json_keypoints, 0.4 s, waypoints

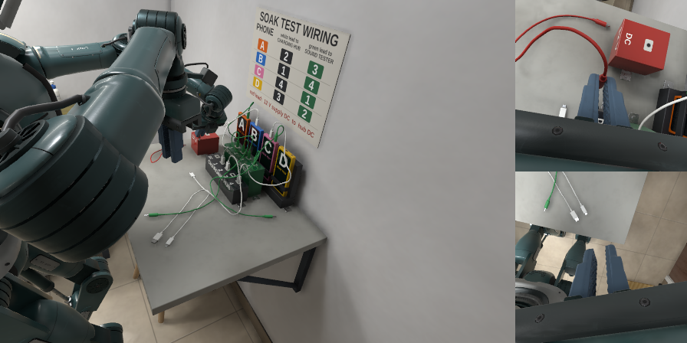R 331 -217 311, 6 3 -100, 44 -90 0, 13. L 543 169 134, -3 58 -81, 100 5 1, 7. Base. Camera 192 -689 606, 49 68 -55, 85 -51 14
{"right": {"points": [323.1, -220.8, 431.1, 323.6, -202.8, 311.3, 338.1, -232.1, 311.4]}, "left": {"points": [546.4, 99.5, 232.0, 556.9, 170.0, 134.6, 529.5, 168.5, 134.4]}, "base": [0.0, 0.0, 0.000]}

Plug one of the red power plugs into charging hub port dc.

{"right": {"points": [323.2, -220.3, 431.0, 323.7, -202.2, 311.3, 338.2, -231.6, 311.4]}, "left": {"points": [509.3, 61.4, 214.1, 563.8, 130.9, 132.3, 546.8, 141.3, 132.2]}, "base": [-0.1, -0.1, 0.000]}
